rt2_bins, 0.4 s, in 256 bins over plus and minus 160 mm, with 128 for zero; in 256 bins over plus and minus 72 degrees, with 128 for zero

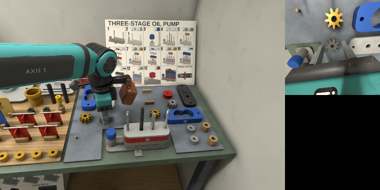R 589 83 30, 0 0 -100, 48 88 0, 55. Camera 337 -333 512, 57 53 -63, 71 -70 5

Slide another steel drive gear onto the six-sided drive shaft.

0 127 128 127 128 128 128 129
